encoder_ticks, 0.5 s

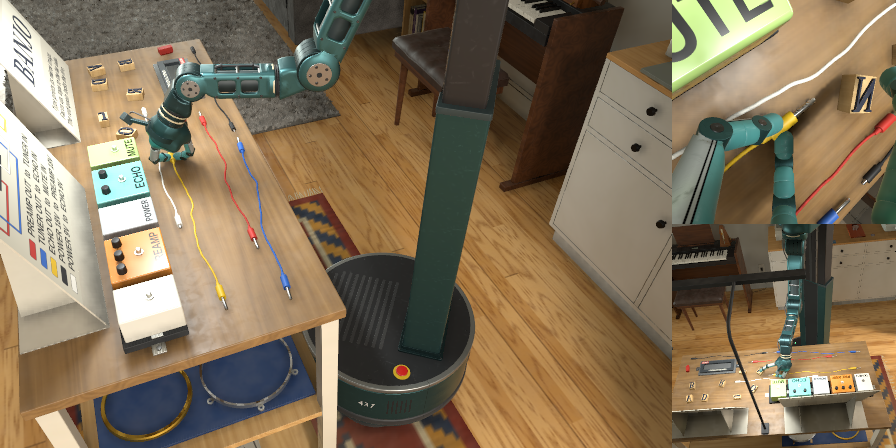R joints -24 17 76 4 -58 126, 539 138 838, 31 -37 -88, -41 -89 22, 62, tips 0 -10 149, 82 47 146, -11 7 150. Torso joints 754. Base. Camera -136 1138 1668, 19 -71 -68, -96 -26 1
1774,2239,2916,2095,1386,3478,62,0,-10,149,82,47,146,-11,7,150,754,0,0,2048

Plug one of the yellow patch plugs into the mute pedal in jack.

1801,2207,3074,2206,1206,3262,77,0,15,132,85,49,144,23,-14,118,754,0,0,2048
